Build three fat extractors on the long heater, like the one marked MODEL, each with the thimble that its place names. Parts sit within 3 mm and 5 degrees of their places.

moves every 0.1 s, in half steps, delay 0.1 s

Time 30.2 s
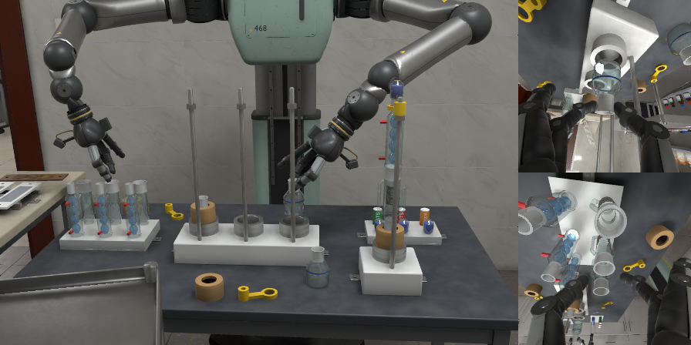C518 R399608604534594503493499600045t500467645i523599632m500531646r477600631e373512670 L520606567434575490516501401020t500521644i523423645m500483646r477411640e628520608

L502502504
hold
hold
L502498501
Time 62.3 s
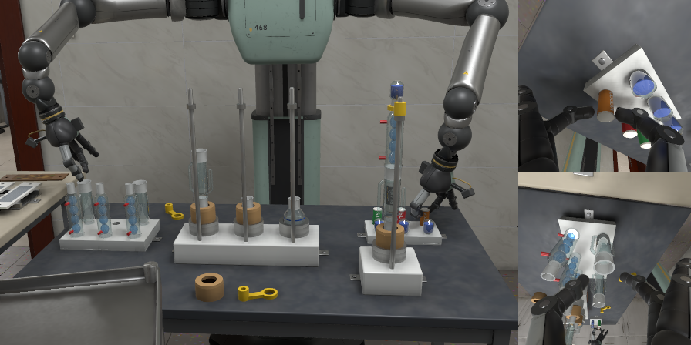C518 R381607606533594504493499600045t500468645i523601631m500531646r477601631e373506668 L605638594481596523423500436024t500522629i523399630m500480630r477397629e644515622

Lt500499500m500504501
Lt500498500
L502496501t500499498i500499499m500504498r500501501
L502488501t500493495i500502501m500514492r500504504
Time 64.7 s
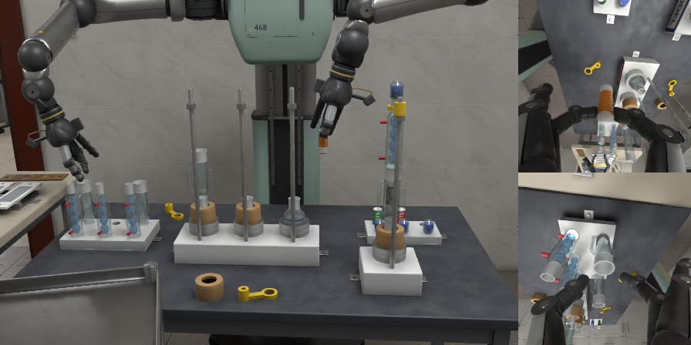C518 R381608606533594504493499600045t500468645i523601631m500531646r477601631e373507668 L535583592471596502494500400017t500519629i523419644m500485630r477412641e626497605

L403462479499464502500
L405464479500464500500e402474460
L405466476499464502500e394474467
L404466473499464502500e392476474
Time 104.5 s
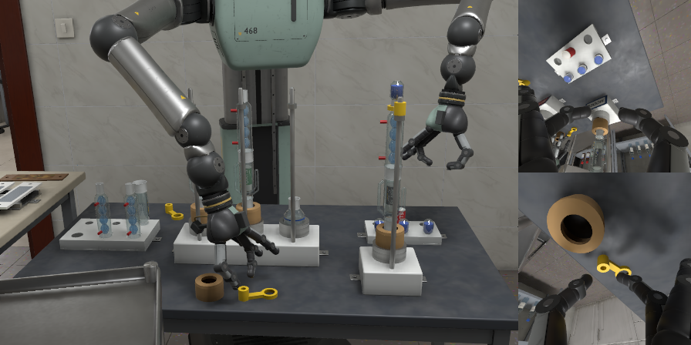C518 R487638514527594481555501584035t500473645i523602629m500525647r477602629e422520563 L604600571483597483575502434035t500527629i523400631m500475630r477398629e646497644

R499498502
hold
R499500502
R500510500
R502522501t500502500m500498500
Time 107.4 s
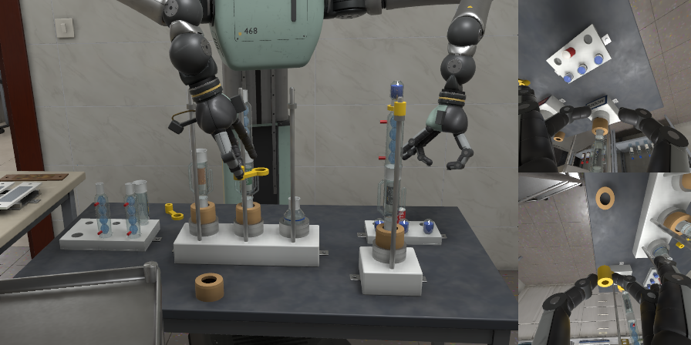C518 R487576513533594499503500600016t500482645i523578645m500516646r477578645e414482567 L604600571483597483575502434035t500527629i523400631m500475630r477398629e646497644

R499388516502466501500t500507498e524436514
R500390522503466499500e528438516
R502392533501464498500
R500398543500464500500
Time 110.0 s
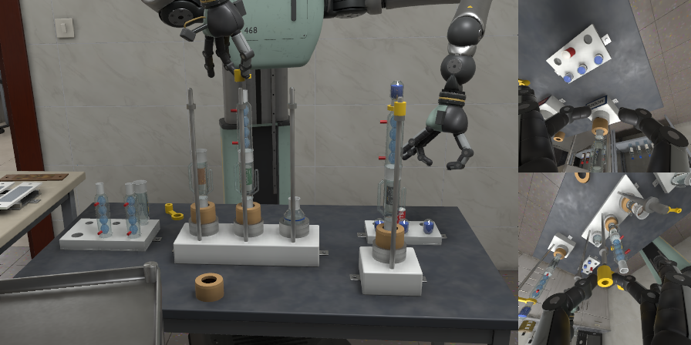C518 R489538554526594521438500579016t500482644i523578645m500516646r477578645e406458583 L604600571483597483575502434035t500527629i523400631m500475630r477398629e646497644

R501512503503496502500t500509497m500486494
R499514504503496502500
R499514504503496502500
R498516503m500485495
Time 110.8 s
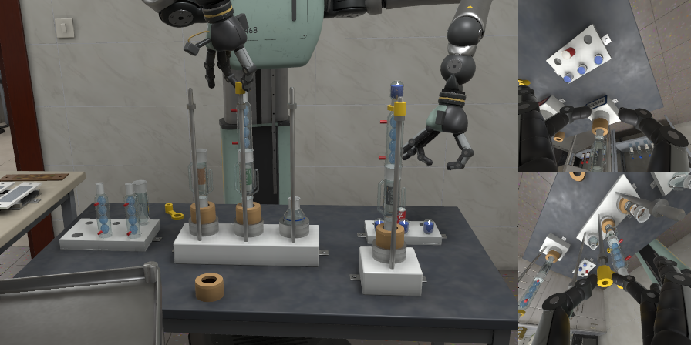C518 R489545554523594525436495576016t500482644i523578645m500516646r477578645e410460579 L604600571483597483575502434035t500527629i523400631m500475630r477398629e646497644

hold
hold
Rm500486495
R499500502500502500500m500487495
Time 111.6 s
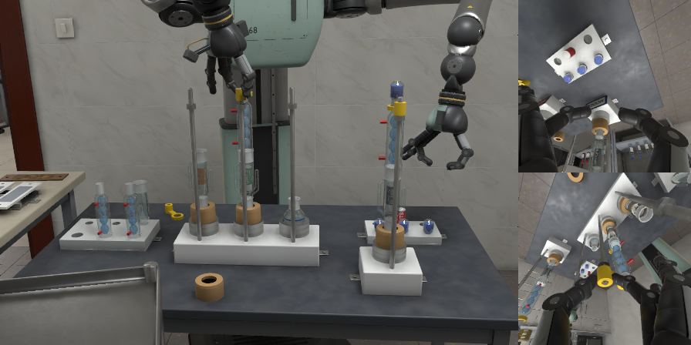C518 R489548554524594524440495580016t500482645i523578645m500516646r477578645e408462578 L604600571483597483575502434035t500527629i523400631m500475630r477398629e646497644

R498508503
Rt500499500
Rt500499500m500501500
R499496502t500497500m500503500
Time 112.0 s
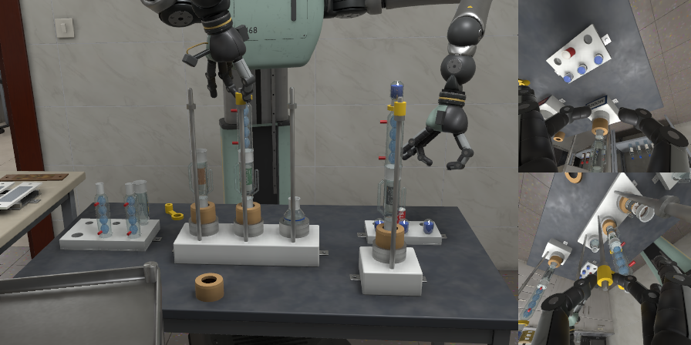C518 R489550554525594524441495581020t500481645i523578645m500518646r477578645e408463578 L604600571483597483575502434035t500527629i523400631m500475630r477398629e646497644

R499488502t500492500i500508496m500507500r500508496
R499476502i500514492r500514492
R495462497t500495500i500514492r500516491e505478511
R489452488500502500500t500499500i500513491m500501500r500513491
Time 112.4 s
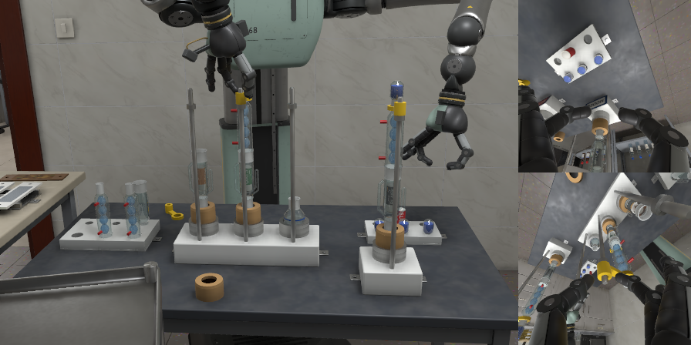C518 R489547554525594524441495581032t500474645i523587640m500524646r477587640e408462579 L604600571483597483575502434035t500527629i523400631m500475630r477398629e646497644

R478454465500506500500t500497500i500511492m500504500r500511491
R467464441500510500500t500493500i500509493m500507500r500504496
R456478422500518500500t500490500m500510500r500507494
R452492414498524499500t500489500m500511500
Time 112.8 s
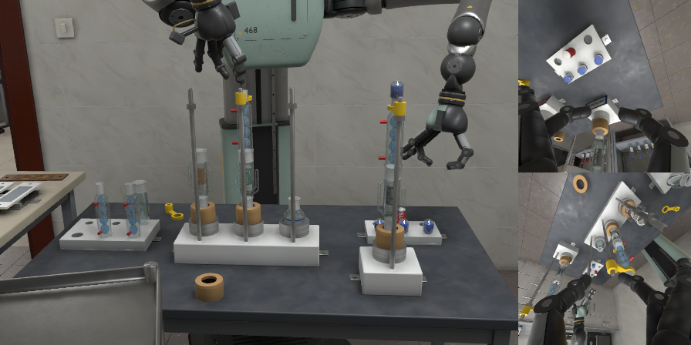C518 R484538544526594522446495584041t500470645i523600631m500529646r477596635e408458581 L604600571483597483575501434035t500527629i523400631m500475630r477398629e646497644

R452510418498530499500t500488500i500502499m500511500
R459530433497532501500t500488500m500511500
R467556446497534501500r500504497e485550480
R473576455497536501500
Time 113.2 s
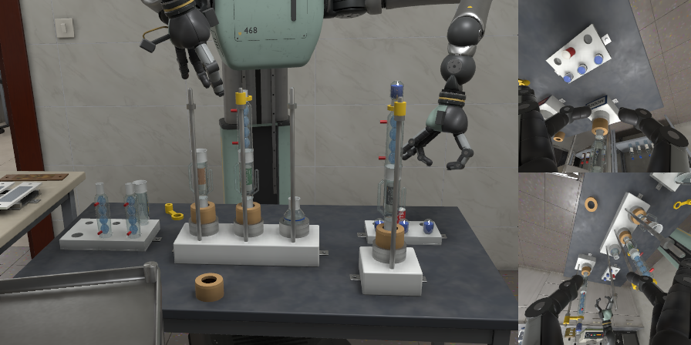C518 R474542527531594515466496594067t500457645i523602630m500542647r477600631e408461579 L604600571483597483575502434035t500527629i523400631m500475630r477398629e646497644

R477592467497536501500r500502498
R483598476497538501500i500502498
R489600485498538499500
R493602493497538498500
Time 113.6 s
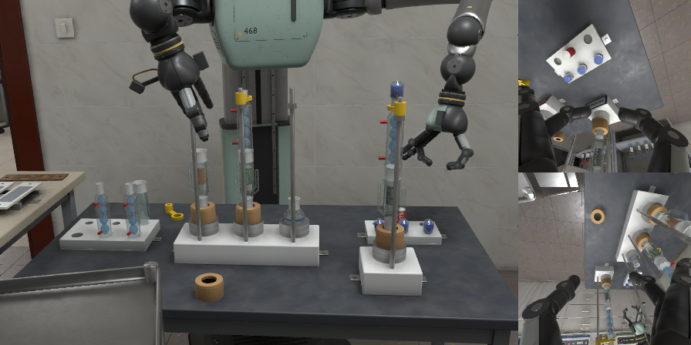C518 R470563520533594505493497600073t500454645i523601631m500544646r477603629e402474576 L604600571483597483575502434035t500527629i523400631m500475630r477398629e646497644

R495600497496536499500
R496604499497538501500e494552491
R499604502497538501500
R501602503497536501500
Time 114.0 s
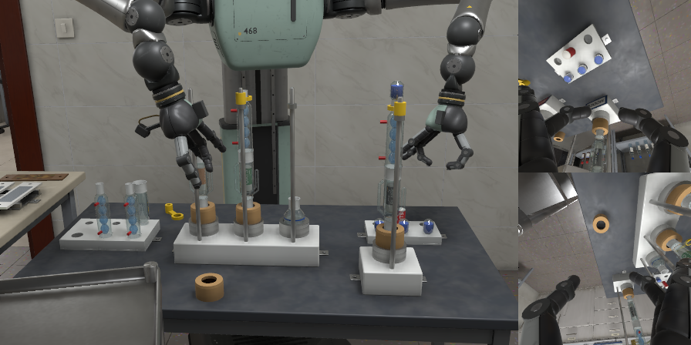C518 R469586518533594495521498598073t500454645i523601631m500545646r477603629e398487574 L604600571483597483575501434035t500527629i523400631m500475630r477398629e646498644

R501602503497538501500
R499602504497536501500
R499606504498532499500e517556482
R501602503498526499500
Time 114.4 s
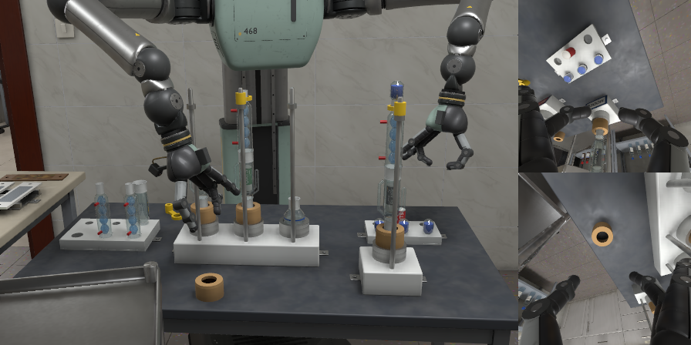C518 R469609519529594485547500588073t500454645i523601631m500545646r477603629e399499572 L604600571483597483575502434035t500527629i523400631m500475630r477398629e646498644

R499594504497518501500
R501580503497510501500
R499562502500504500500
R499548502500502500500
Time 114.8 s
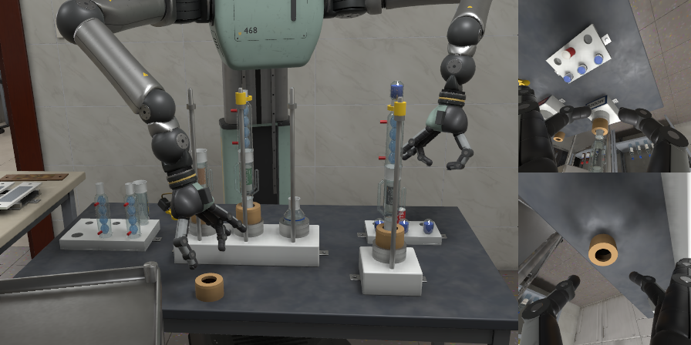C518 R469628519527594481557500582073t500454645i523601631m500545646r477603629e404511570 L604600571483597483575501434035t500527629i523400631m500475630r477398629e646497644

R499530502
R501518503
R499508502
hold
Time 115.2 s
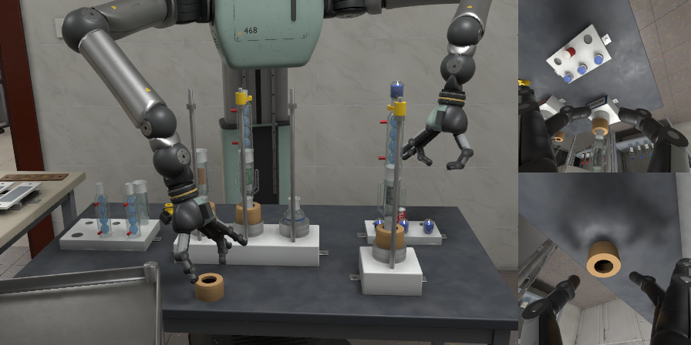C518 R469635519527594481557500582073t500454645i523601631m500545646r477603629e406516569 L604600571483597483575502434035t500527629i523400631m500475630r477398629e646497644

hold
R499498502
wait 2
R499512502
R499528502t500502500i500502498m500498500
R499534502t500505500m500495500
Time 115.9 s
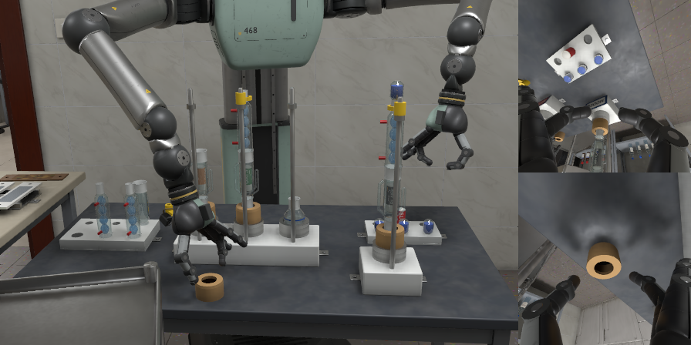C518 R469636519527594481557501582073t500454645i523601631m500545646r477603629e407517569 L604600571483597483575502434035t500527629i523400631m500475630r477398629e646497644

R501530503t500509500m500491500
R499520502t500505500m500495500
R499510502t500505500m500495500
R500502500t500505500m500496500
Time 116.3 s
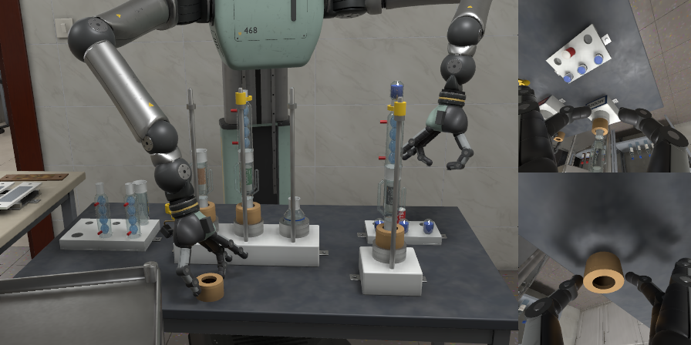C518 R469643519527594481557500582061t500460645i523600631m500538646r477603629e409521569 L604600571483597483575502434035t500527629i523400631m500475630r477398629e646497644

Rt500507499i500501499m500489498r500498502
Rt500516497i500499501m500475494r500494505
Rt500522495i500495504m500467490
Rt500518496i500493505m500474493r500494505
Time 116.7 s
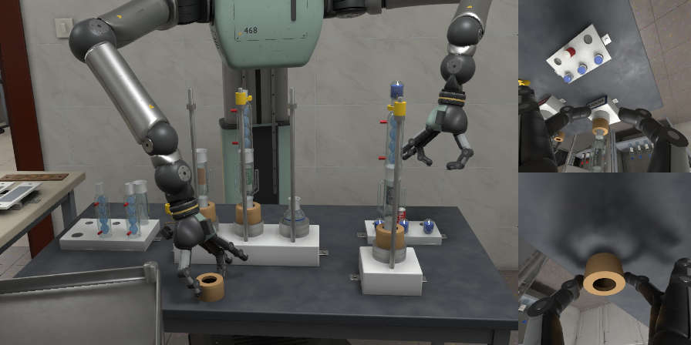C518 R469643518527594481557501582054t500463645i523599632m500534646r477601631e409521569 L604600571483597483575502434035t500527629i523400631m500475630r477398629e646497644

Rt500517497i500493505m500478495r500494505
R499494502t500513498i500493505m500482497r500494505
R499484502t500511498i500493504m500485497r500493505
R499472502t500510499i500493504m500486498
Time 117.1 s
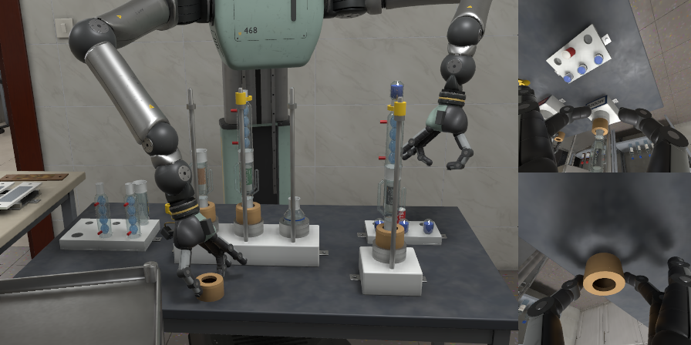C518 R469643519527594481557501582053t500463645i523591638m500534646r477594637e409521569 L604600571483597483575502434035t500527629i523400631m500475630r477398629e646497644

R499456502t500508499i500494503m500488498
R499440502i500494503r500497502
R497420501500502500500t500507499i500494503m500489498
R499404502500504500500i500495503
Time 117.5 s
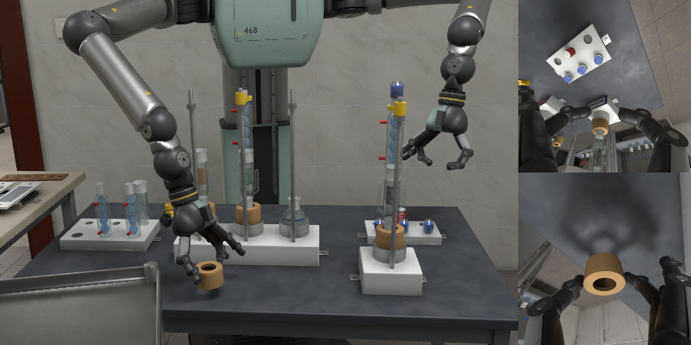C518 R469634519527594480557501582054t500463645i523583642m500534647r477589640e405516570 L604600571483597483575502434035t500527629i523400631m500475630r477398629e646497644

R499392502500506500500i500496502e473442511
R499390502500508500500e480440508
R499388502500510500500i500499500
R501390503502512501500
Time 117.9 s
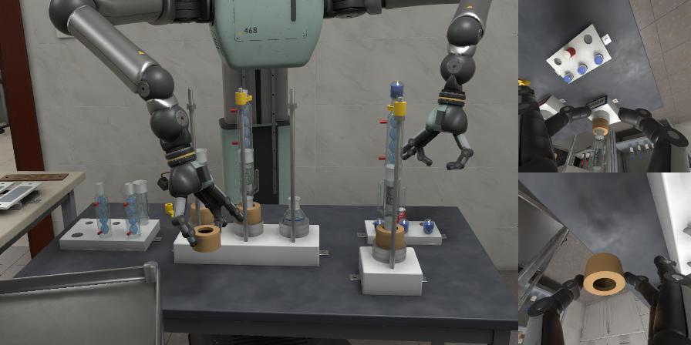C518 R469612518526594479561501579054t500463645i523578645m500534647r477587641e399504572 L604600571483597483575502434035t500527629i523400631m500475630r477398629e646497644

R501390503502514501500
R499388502500516500500
R501392503500516500500e495450511
R501390503502518501500e502446508
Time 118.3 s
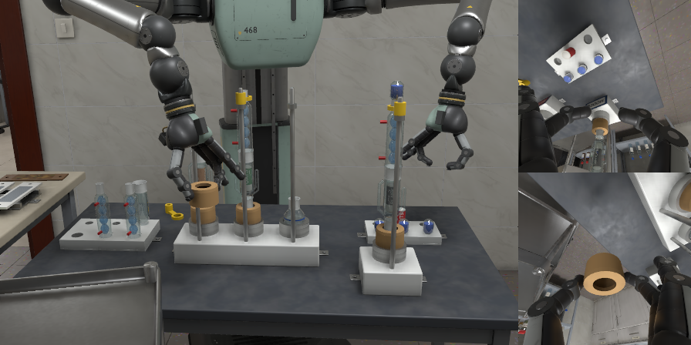C518 R469588518524594476569501572054t500463645i523578645m500534647r477587641e394494576 L604600571483597483575502434035t500527629i523400631m500475630r477398629e646497644

R502388504502518501500e504448508
R504390505500518500500
R506390509500518500500
R507392512502516501500
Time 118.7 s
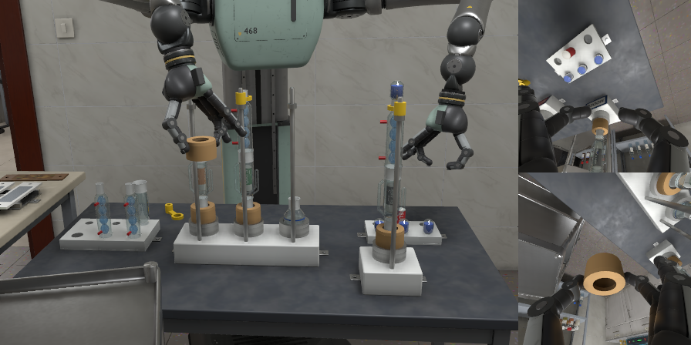C518 R470564519521594473578501562054t500463645i523578645m500534647r477587641e394483579 L604600571483597483575502434035t500527629i523400631m500475630r477398629e646497644

R512394518502516501500e522436507
R517396524500518500500e525414520
R523400533500518500500e530412523
R529414539502516501500e535420524
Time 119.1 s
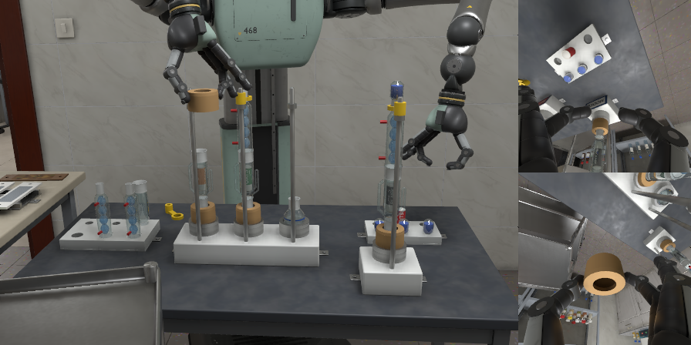C518 R472541522517594470586501552054t500463645i523578645m500534647r477587641e397469582 L604600571483597483575502434035t500527629i523400631m500475630r477398629e646497644

R538436550502514501500e537430520
R544458559500514500500e538440519
R554480570500514500500e544452510
R562498579500516500500e553464497
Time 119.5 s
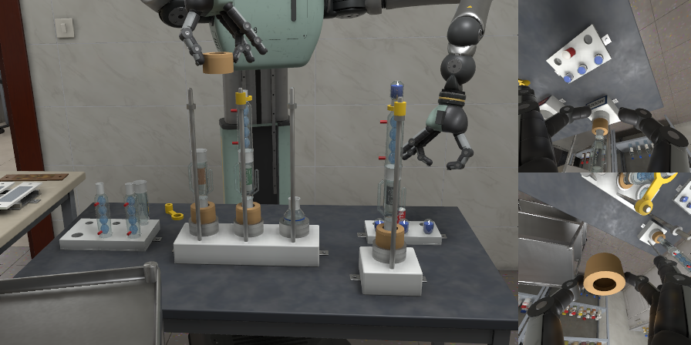C518 R480526532514594468591501541054t500463645i523578645m500534647r477587641e404453587 L604600571483597483575502434035t500527629i523400631m500475630r477398629e646497644

R569504583500518500500e563464492
R573502581500516500500e577450504
R575496575501516498500e583450510
R573492567501516498500e583462506
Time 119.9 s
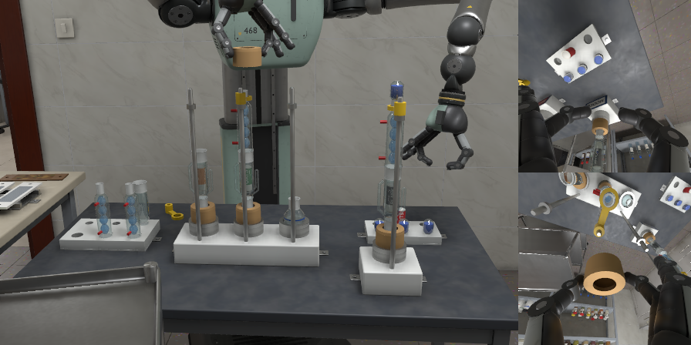C518 R495526549509594466596501530054t500463645i523578645m500534647r477587641e418444588 L604600571483597483575502434035t500527629i523400631m500475630r477398629e646497644

R567498555501514498500e579478498
R557510544503512499500e575488493
R547536534501512498500
R537562528500514500500
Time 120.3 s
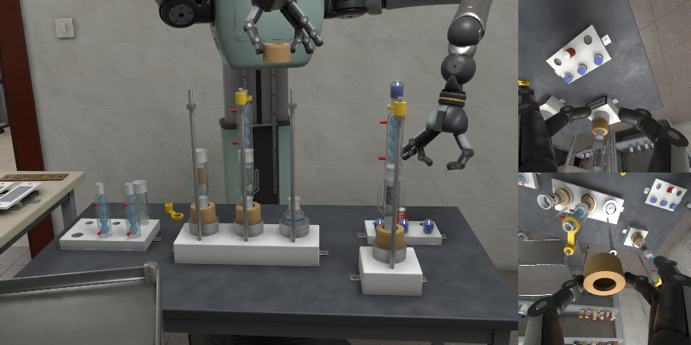C518 R511526561506594466598501519054t500463645i523578645m500534647r477587641e435437589 L605600571483597483575502434035t500527629i523400631m500475630r477398629e646497644

R524584521500516500500
R517598514501516498500e565538462
R509604508499516497500
R504604505498516499500
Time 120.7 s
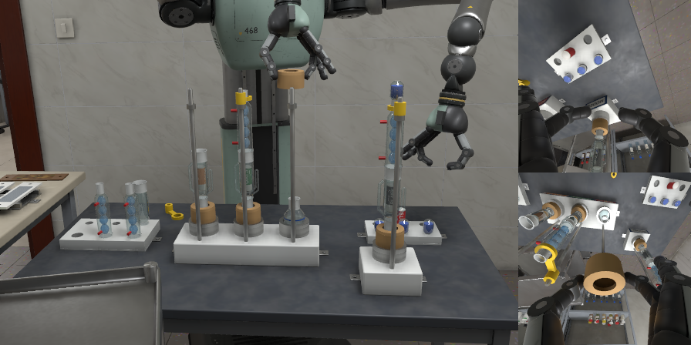C518 R517544565501594466600501507054t500463645i523578645m500534647r477587641e451443582 L605600571483597483575502434035t500527629i523400631m500475630r477398629e646497644

R499606504500514500500
R498608503501514498500
R499608502499512497500
R499608502498508499500
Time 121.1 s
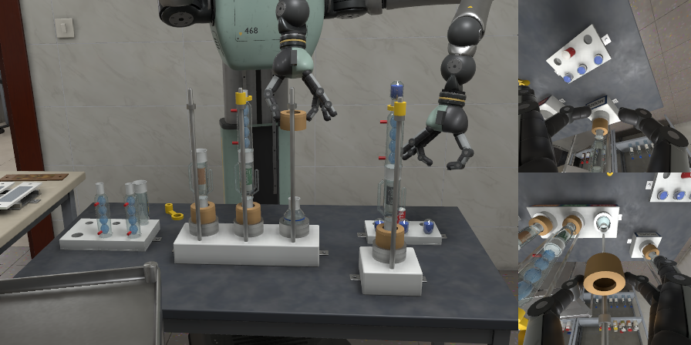C518 R518567566498594466600501495054t500463645i523578645m500534647r477587641e463456573 L605600571483597483575502434035t500527629i523400631m500475630r477398629e646497644

R499600502498506499500
R498596503
R496584502501502498500
R496576502501502498500
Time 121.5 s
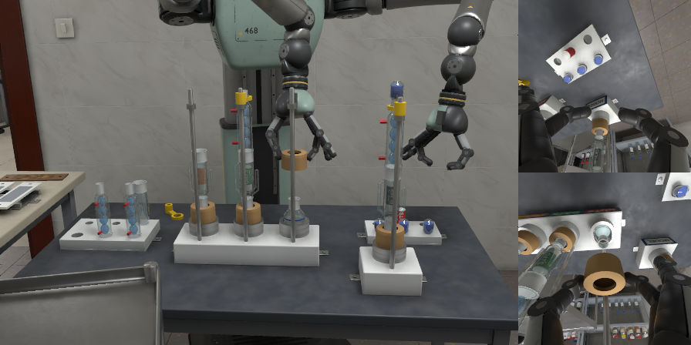C518 R518590566496594465600501490054t500463645i523578645m500534647r477587642e473473567 L605600571483597483575502434035t500527629i523400631m500475630r477398629e646497644

R499566502e522550493
R499556502
R499540502498500499500
R498526503
